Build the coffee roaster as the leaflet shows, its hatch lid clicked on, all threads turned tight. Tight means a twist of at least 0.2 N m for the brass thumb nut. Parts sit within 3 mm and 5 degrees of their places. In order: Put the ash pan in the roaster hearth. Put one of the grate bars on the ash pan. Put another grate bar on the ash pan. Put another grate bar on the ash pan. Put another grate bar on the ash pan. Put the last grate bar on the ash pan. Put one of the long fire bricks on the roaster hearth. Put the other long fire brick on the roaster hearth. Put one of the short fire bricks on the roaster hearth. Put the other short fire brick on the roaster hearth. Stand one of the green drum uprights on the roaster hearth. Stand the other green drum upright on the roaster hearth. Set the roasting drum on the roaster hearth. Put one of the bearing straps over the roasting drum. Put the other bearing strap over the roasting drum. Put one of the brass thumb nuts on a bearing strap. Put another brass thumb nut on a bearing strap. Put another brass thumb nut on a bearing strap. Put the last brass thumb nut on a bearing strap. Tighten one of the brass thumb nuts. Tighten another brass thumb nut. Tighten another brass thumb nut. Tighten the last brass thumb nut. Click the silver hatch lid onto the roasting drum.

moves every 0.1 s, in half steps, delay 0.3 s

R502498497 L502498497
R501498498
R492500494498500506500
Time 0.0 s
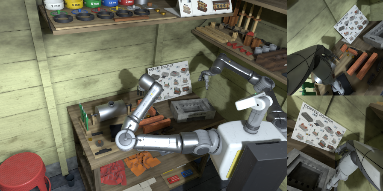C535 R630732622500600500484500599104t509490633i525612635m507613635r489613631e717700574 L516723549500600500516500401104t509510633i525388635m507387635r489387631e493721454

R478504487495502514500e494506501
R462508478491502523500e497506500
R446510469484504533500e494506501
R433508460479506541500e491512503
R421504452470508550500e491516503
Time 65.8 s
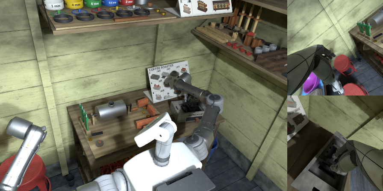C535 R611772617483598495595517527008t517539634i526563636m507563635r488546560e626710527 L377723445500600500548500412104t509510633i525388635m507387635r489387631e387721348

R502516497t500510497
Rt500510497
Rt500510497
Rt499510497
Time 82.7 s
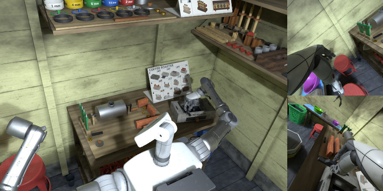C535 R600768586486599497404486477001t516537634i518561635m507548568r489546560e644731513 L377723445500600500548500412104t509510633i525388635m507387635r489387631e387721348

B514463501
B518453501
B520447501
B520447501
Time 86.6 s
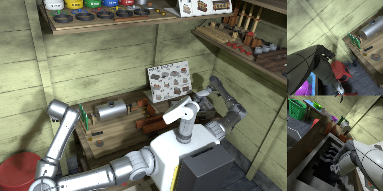C535 R627784619486599497403486478001t517538634i517562635m507549568r489546560e671739544 L405723477500600500548500412104t509510633i525388635m507387635r489387631e416721380

R500506497t500510497
R500504497t500510497
Rt500511497i501491497
Rt500511497
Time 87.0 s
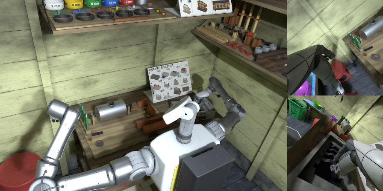C535 R627786619486599497403486478001t517538634i518562635m507549568r489546560e671740544 L405723477500600500548500412104t509510633i525388635m507387635r489387631e416721380

Rt500510497
Rt500510497
Rt500505499i501495499
Rt500501500i501500500
R501498498t500499500i500501500
hold
R498488499t500499500i499501500
R500470497t500499500
R500458497t500497500i500502500
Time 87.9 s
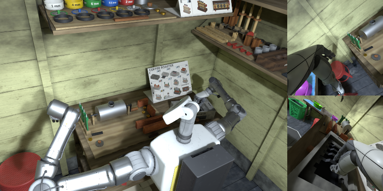C535 R627786619486599497403486478003t516537634i518564636m507549568r489546560e671740544 L405723477500600500548500412104t509510633i525388635m507387635r489387631e416721380

R500456497
R501468498i500503500m500498504r500498505
R501484498i499503500m500499504
R501496498m500499508r500499506
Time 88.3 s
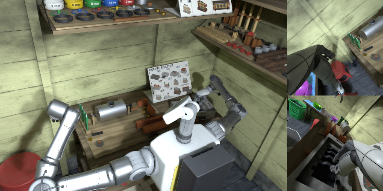C535 R627780619486599498403486478005t516535634i518564635m507549568r489546560e671738544 L405723477500600500548500412104t509510633i525388635m507387635r489387631e416721380

Rm500500505r500499506
Rm500500503r500499506
Rt500498501i500502501r500499504
Rt498489502i500513502m499499511
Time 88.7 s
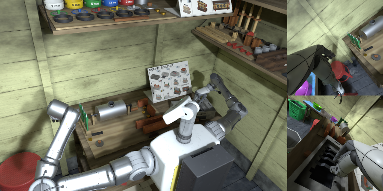C535 R627777619486599498403486478008t516534634i517568636m507547574r489545566e672737545 L405723477500600500548500412104t509510633i525388635m507387635r489387631e416721380

Rt496475502i502527502m498510537
Rt494464500i506535500m498540555
Rt495467497i507530497m500558547
Ri507518497m501550523
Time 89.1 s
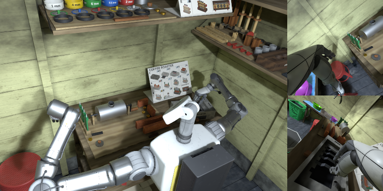C535 R627777619486599498403486478024t514523636i517581638m506546589r489544571e672737545 L405723477500600500548500412104t509510633i525388635m507387635r489387631e416721380

Rm502532504
Rm501515499
hold
R498496496t500503501i500499500m500498500
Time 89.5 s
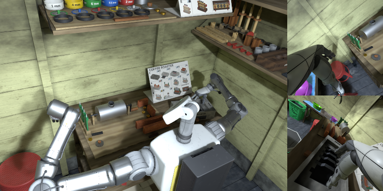C535 R627777619486599497403486478097t509492634i524609636m506602636r489544571e672737545 L405723477500600500548500412104t509510633i525388635m507387635r489387631e416721380

R477486494500498500500t501507500i500496500m500492500
R450478492501496498500t502510500i500493500m500489500e490494510
R415480489502492497500t502511500i500491500m500489500e479496520
R387488484501490496500t502510500i500490500m500489500
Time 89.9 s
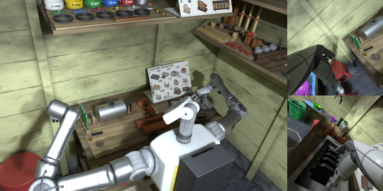C535 R625776619486599497404486478100t509493634i525610635m506608635r489543571e671737545 L405723477500600500548500412104t509510633i525388635m507387635r489387631e416721380

R375496483501490496500t502510500i500490500m500489500
R373498482501490496500t502511500i500489500m500489500
R373500482503490495500t502511500i500489500m500489500
R375500483503490495500t502511500i500489500m500489500
